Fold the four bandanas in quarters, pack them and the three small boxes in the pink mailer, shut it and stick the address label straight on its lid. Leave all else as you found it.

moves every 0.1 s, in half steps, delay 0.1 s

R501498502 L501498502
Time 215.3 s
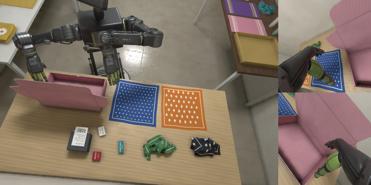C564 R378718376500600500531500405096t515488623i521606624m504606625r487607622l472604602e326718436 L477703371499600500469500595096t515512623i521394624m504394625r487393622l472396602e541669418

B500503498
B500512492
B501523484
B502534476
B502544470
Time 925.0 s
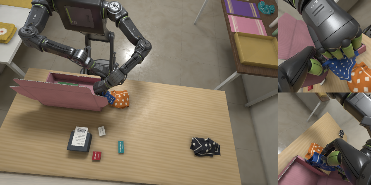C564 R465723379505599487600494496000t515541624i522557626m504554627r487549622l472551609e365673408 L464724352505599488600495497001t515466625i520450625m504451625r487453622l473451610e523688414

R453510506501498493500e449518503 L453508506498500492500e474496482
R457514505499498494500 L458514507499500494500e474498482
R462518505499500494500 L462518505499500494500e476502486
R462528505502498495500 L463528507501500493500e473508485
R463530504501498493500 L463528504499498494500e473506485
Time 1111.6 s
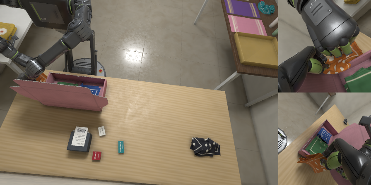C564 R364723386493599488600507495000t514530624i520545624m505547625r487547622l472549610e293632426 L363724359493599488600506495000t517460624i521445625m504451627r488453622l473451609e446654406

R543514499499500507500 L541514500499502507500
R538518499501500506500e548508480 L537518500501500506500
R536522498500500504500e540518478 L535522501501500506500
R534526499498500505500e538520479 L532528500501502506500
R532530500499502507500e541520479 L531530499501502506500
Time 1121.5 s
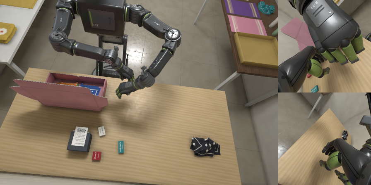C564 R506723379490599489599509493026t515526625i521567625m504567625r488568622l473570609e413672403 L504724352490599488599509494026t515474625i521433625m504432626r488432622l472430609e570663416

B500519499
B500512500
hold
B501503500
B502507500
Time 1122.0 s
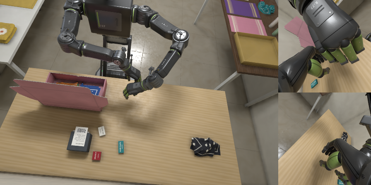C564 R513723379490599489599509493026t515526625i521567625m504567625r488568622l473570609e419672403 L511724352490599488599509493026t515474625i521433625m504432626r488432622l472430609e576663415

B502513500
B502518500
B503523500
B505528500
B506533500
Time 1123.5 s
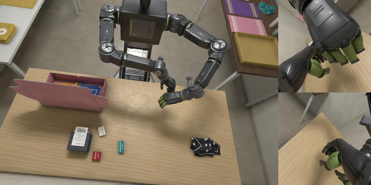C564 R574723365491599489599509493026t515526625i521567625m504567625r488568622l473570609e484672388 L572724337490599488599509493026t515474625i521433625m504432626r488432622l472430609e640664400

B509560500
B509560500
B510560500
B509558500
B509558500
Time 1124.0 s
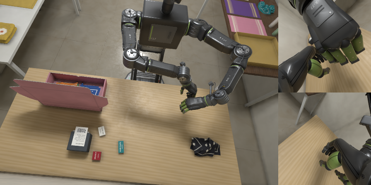C564 R607723357490599489599509493026t515526625i521567625m504567625r488568622l473570609e516672380 L605724330490599488599509493026t515474625i521433625m504432626r488432622l472430609e673664393

B509556500
B508553500
B508551500
B508547500
B507544500
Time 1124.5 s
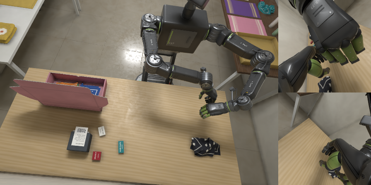C564 R633723351490599489599509493026t515526625i521567625m504567625r488568622l473570609e540672375 L631724324490599488599509493026t515474625i521433625m504432626r488432622l472430609e696663388

B506541500
B505537500
B505531500
B504527500
B504523500
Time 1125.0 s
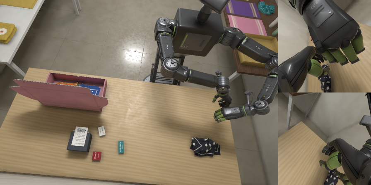C564 R656723346490599489599509493026t515526625i521567625m504567625r488568622l473570609e563672370 L654724319490599488599509493026t515474625i521433625m504432626r488432622l472430609e720663382

B503518500
B502513500
B501507500
hold
hold
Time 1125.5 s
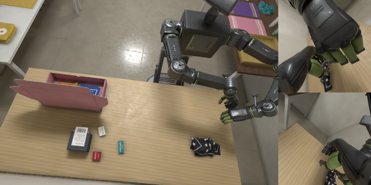C564 R663723344490599489599509493026t515526625i521567625m504567625r488568622l473570609e569672368 L661724317490599488599509493026t515474625i521433625m504432626r488432622l472430609e726663381

hold
hold
hold
hold
hold
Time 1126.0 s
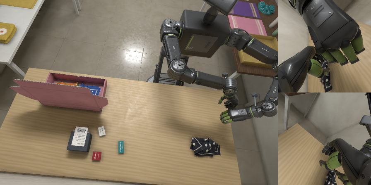C564 R663723344491599489599509493026t515526625i521567625m504567625r488568622l473570609e570672368 L661724317490599488599509493026t515474625i521433625m504432626r488432622l472430609e726664381

hold
hold
hold
hold
Re507480501
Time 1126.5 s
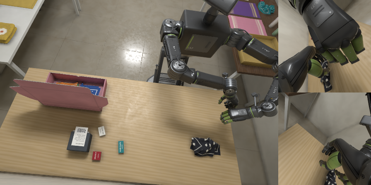C564 R663723344491599489599509493026t515526625i521567625m504567625r488568622l473570609e570672368 L661724317490599488599509493026t515474625i521433625m504432626r488432622l472430609e726664381

Re506456503
R498494501e506450506
Rt500502500r500499500l500499500e507454508
R489496501502506495500t500501500i500499500m500499500e491468505
R480494504505512488500e474474503
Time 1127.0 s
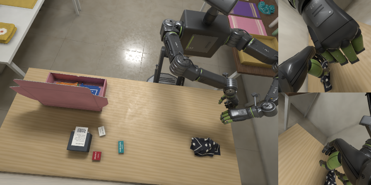C564 R663723344491599489599509493025t515527625i521567625m504567625r488567622l473569609e570660370 L661724317490599488599509493026t515474625i521433625m504432626r488432622l472430609e726663381

R468494504509516483500e475432516
R462492501512522480500e478412526
R458488498512526477500e472430524
R457492501512526477500e467456518
R456494499512526477500e462472514
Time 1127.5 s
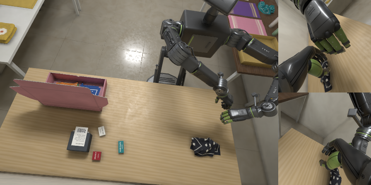C564 R654722345507600499596493473024t515527625i521566625m504566625r488567622l473569609e562642375 L661723317490599488599509493026t515474625i521433625m504432626r488432622l472430609e726664381

R456496499512526477500e458482512
R456496499512524477500e455492509
R455496502513524479500
R455498502513524479500
R455496502512526477500
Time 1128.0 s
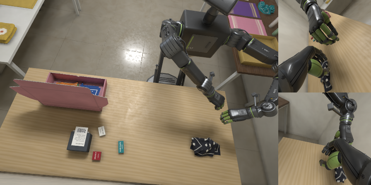C564 R643721344529596507583479449024t515527625i521566625m504566625r488567622l473569609e549640378 L661724317490599488599509493026t515474625i521433625m504432626r488432622l472430609e726664381

R453498501512526477500
R452498499513524479500
R454500500513524479500e435538506
R454502500513526479500
R452502499512526480500
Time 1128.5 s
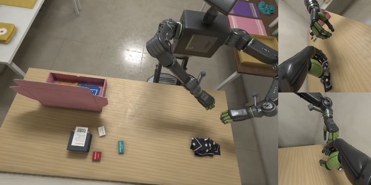C564 R632720344550586508562471427024t515527625i521566625m504566625r488567622l473569609e532646381 L661723317490599488599509493026t515474625i521433625m504432626r488432622l472430609e726664381

R452502499511524478500e433548519
R452502499512524477500e430560523
R451502498512526477500e430564527
R450500496512526477500e433564532
R450502493513524479500e440562536
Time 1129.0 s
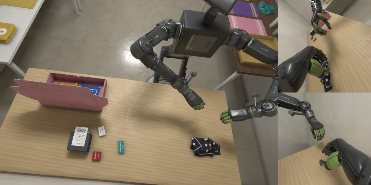C564 R620721342568573503536470412024t515527625i521566625m504566625r488567622l473569609e514660389 L661723317490599488599509493026t515474625i521433625m504432626r488432622l472430609e726663381

R450504493513524479500e448560538
R452502492512526477500e451564543
R451502490512526477500e455564543
R449502491513524479500e463556544 Le498498497
R448498488511526478500e470550544
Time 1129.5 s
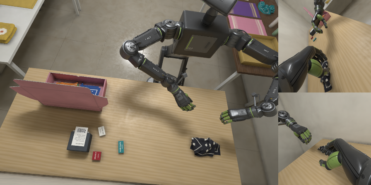C564 R607720339582557493508477403024t515527625i521566625m504566625r488567622l473569609e501676401 L661723317490599488599509493026t515474625i521433625m504432626r488432622l472430609e726663381

R448506488512526477500e474552544
R449502487512524477500e479550544
R450500489512524480500e484544541
R449502487512526480500e486540540
R451500486511526478500e488534536
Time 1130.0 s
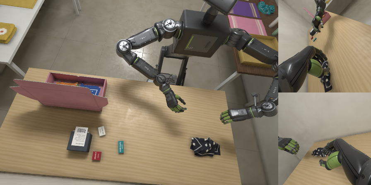C564 R593721334588542478481490402024t515527625i521566625m504566625r488567622l473569609e495689413 L661723317491599488599509493026t515474625i521433625m504432626r488432622l472430609e726664381

R459500488509520483500e492524527
R474500494507514487500
R487498498
hold
hold
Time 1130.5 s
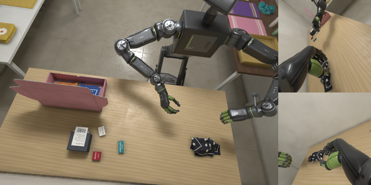C564 R585721331589533469467500406024t515527625i521566625m504566625r488567622l473569609e493693418 L661723317491599488599509493026t515474625i521433625m504432626r488432622l472430609e726664381

hold
hold
hold
R505498502
hold
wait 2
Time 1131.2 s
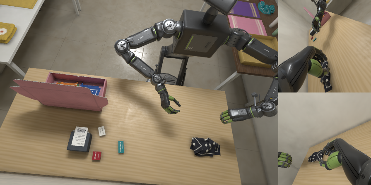C564 R586721331589533469467500406024t515527625i521566625m504566625r488567622l473569609e494693417 L661723317491599488599509493026t515474625i521433625m504432626r488432622l472430609e726664381

hold
L496496500499500503500
L485490494498498508500e496500497
L477486488494496515500e496500497
L470480483493492520500e496500497
L464476476493490524500e493498495
L460468469490486528500e492500493
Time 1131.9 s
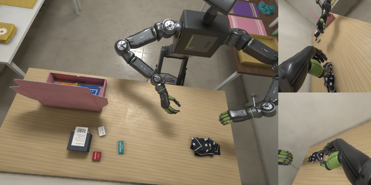C564 R585721331589533469467500406024t515527625i521566625m504566625r488567622l473569609e494693417 L656721314481597484598519496026t515474625i521433625m504432626r488432622l472430609e726664380

L461464462487482530500e491500491
L463462454488476532500e492500493
L471458443488470532500e491504491
L481460437489466529500e491504491
L492466431490460528500e491506491
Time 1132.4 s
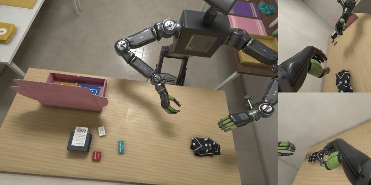C564 R585721331589533469467500406024t515527625i521566625m504566625r488567622l473569609e494693417 L645711301460586469588546512026t515474625i521433625m504432626r488432622l472430609e723663378

L504474429495456524500e487504489
L518488430498452517500e488504491
L530498435502450512500e488502491
L540512444509450509500e488502491
L546526451515450503500
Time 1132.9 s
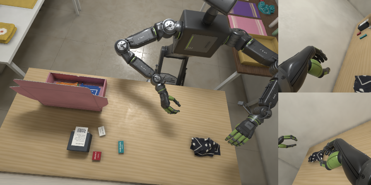C564 R585721331589533469467500406024t515527625i521566625m504566625r488567622l473569609e494693417 L648706279463577448563562547026t515474625i521433625m504432626r488432622l472430609e720663376

L550538466520454498500
L548546480525458495500e488504491
L546552493528462493500e488506491
L541558507532468491500e488506491
L534554516532474491500e489504492
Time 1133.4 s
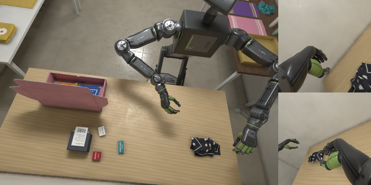C564 R585721331589533469467500406024t515527625i521566625m504566625r488567622l473569609e494693417 L662719273485589458539545580026t515474625i521433625m504432626r488432622l472430609e717665374

L527548524530480492500e489500492
L520544528528484493500e490500494
L516536528527488494500
L510528526523492496500
L506520524517494497500
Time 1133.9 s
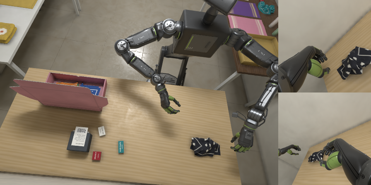C564 R585721331589533469467500406024t515527625i521566625m504566625r488567622l473569609e494693417 L669733280496598482527518595026t515474625i521433625m504432626r488432622l472430609e715665373

L505512518512496498500
L503504510
L500500504
hold
hold
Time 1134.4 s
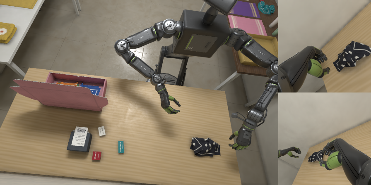C564 R585721331589533469467500406024t515527625i521566625m504566625r488567622l473569609e494693417 L669735283497599490525511596026t515474625i521433625m504432626r488432622l472430609e715665372

hold
hold
L504498503
hold
hold
L501498502
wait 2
R501504502e501506497 L501504502e496506497
R501520502e501520497 L501518502e496520497
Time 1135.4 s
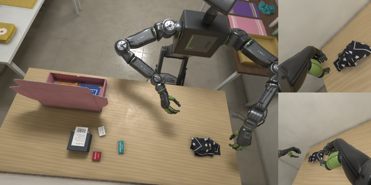C564 R585721331589533469467500406024t515527625i521566625m504566625r488567622l473569609e494693417 L670735283497599490525511596026t515474625i521433625m504432626r488432622l472430609e715665372

R501536502e502536499 L499534503e496536497
R499546503e502546499 L500546504e496544497
R499546503e502548499 L501546502e496546497
R501542502e501544497 L501542502e497546499
R501538502e501542497 L499538503e499544498
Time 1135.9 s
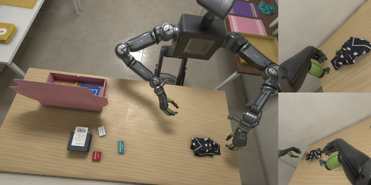C564 R585732331589533469467500406024t515527625i521566625m504566625r488567622l473569609e494705417 L670747283497599490525511596026t515474625i521433625m504432626r488432622l472430609e715676372

R501534502e501538497 L502532503e500540500
R501520502e499526498 L501520502e500530500
Re499510498 L501504502
hold
hold
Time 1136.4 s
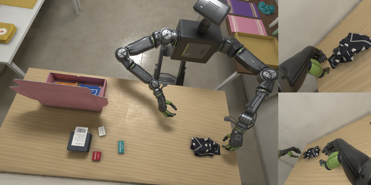C564 R586738331589533469467500406024t515527625i521566625m504566625r488567622l473569609e494710417 L670753283497599490525511596026t515474625i521433625m504432626r488432622l472430609e715682372

hold
hold
L498502492502500499500t500499500m500501500l500501500
L496504480504500500500
L493508472506500499500
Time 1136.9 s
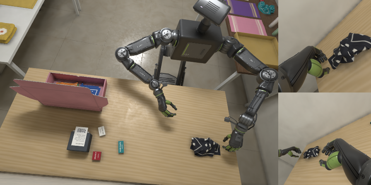C564 R586738331589533469467500406024t515527625i521566625m504566625r488567622l473569609e494710417 L670754280498600492525509596025t515473625i521433625m504433626r488432622l472431609e713684371

L493512467508498498500
L492516470510498497500
L494518476508500498500
L496520484506500499500
L499524489
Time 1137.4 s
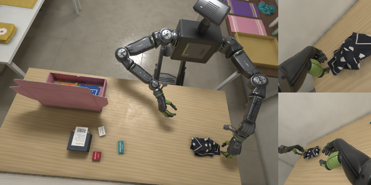C564 R585739331589533469467500406024t515527625i521566625m504566625r488567622l473569609e494710417 L668759273500600500525500597025t515473625i521433625m504433625r488432622l472431609e701692365

L498526492
L500530496
L499526498
L500518500500500500500
L501510502
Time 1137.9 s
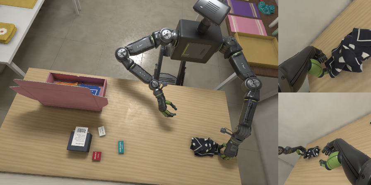C564 R585739331589533469467500406024t515527625i521566625m504566625r488567622l473569609e494710417 L667766271500600500524500597025t515473625i521433625m504433625r488432622l472431609e697698364

hold
hold
hold
L500504504
L501510506
hold
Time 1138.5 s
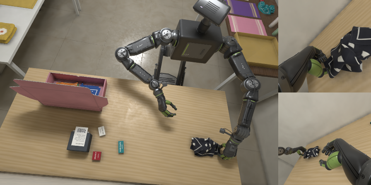C564 R585739331589533469467500406024t515527625i521566625m504566625r488567622l473569609e494710417 L667768272500600500524500597025t515473625i521433625m504433625r488432622l472431609e697699364

hold
hold
L500500504
L500502504
L501504502
L501506502
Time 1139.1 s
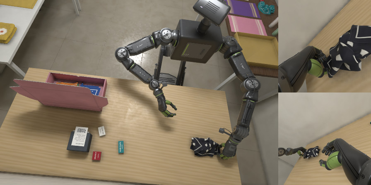C564 R585739331589533469467500406024t515527625i521566625m504566625r488567622l473569609e494710417 L668769272500600500524500597025t515473625i521433625m504433625r488432622l472431609e697699364

L499506503
L500506504
L500508504
hold
hold
Lt500495500i500504501m500505500r500506500l500506500
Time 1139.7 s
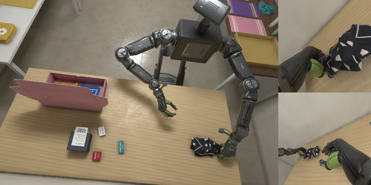C564 R585739331589533469467500406024t515527625i521566625m504566625r488567622l473569609e494710417 L668770272500600500524500597025t515473625i521433625m504433625r488432622l472431609e697700364

Li500504500
Lt500494500i500505500m500505500r500506500l500506500
L502510503t500495500i500506500m500505500r500506499l500506500
Lt501495500m500505500r500506500l500506500
L502510503502500499500t501494500i500505500m500505500r500506500l500506500
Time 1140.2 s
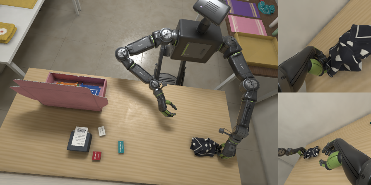C564 R585739331589533469467500406024t515527625i521566625m504566625r488567622l473569609e494710417 L668770272500600500524500597011t515467625i521440626m504441626r487442622l472441610e696700364

Lt500494500i500506500m500506500r500505500l500506500
Lt500494500i500506500m500505500r500506500l500506500
L500508504t500493500i500506500m500506500r500506500l501506500
Lt500492499i500506499m500506499r500506500l501505500
L502510503i500507498m500506499
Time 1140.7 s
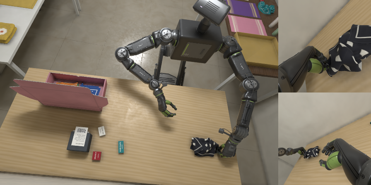C564 R585739331589533469467500406024t515527625i521566625m504566625r488567622l473569609e494710417 L667770272500600501524499597000t514461626i522447626m504449626r487451622l472449610e696700364

Lt501493498i499504499m500501499
Lt501489497i499507498m501502499
L502508503t501485495i499508497m501503498
hold
Li499508497
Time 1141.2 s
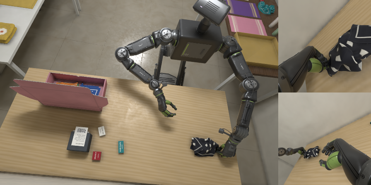C564 R585739331589533469467500406024t515527625i521566625m504566625r488567622l473569609e494710417 L668770272500600501524499597000t515460625i522447626m504450626r487453622l473451610e696700364

L500508504
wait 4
L500510504
hold
hold
L502508503
hold
hold
L500510504
hold
hold
L500508504
hold
hold
Lt502481493i498511496m500505498
L502506503t502477491i498514495m500506497
L502504503
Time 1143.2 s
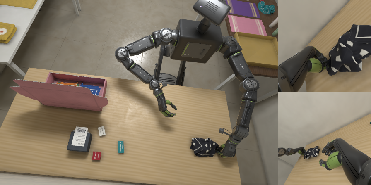C564 R585739331589533469467500406024t515527625i521566625m504566625r488567622l473569609e494710417 L667770272500600501524500597000t515459625i521447626m504450626r487453622l473451610e696700364

Lt503477490
Lm501507497
L502502503
Lm501506497
hold
L500502504
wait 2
L500496504
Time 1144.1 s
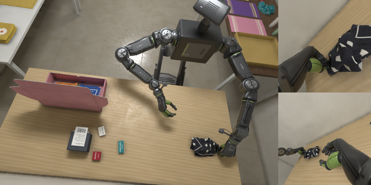C564 R585739331589533469467500406024t515527625i521566625m504566625r488567622l473569609e494710417 L667770272500600501524499597000t515460625i521449626m504450626r487453622l473451610e696700364

L501490506498502501500
L499482507
L499474507496500500500
L500472509496500500500t503476491
L500474509496500500500
